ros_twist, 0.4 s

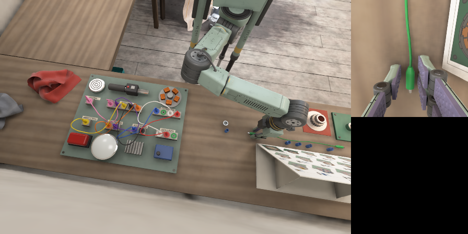R 678 180 20, 0 -3 -100, 100 -3 0, 23. Base. Camera 932 -192 772, -35 -1 -94, -12 99 4

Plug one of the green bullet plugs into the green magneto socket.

twist: {linear: {x: 0.000, y: 0.002, z: -0.002}, angular: {x: 0.00, y: 0.00, z: 0.00}}
gripper: {position: 0.009}
cmd_vel: {linear: {x: 0.000, y: 0.000}, angular: {z: 0.000}}
